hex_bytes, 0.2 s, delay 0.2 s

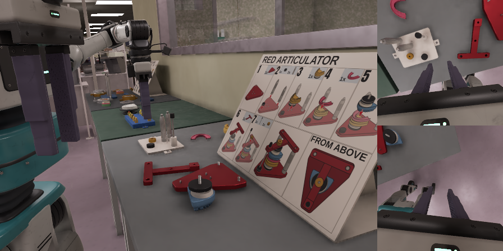R -177 100 355, 0 100 0, -13 0 -99, 43. L -149 188 903, 0 100 0, 23 -1 -97, 42. Base. Camera 1238, -2 25 97, 100 7 0

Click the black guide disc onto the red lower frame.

800800800800800800AA682F6D89857F980A783ABF800800800
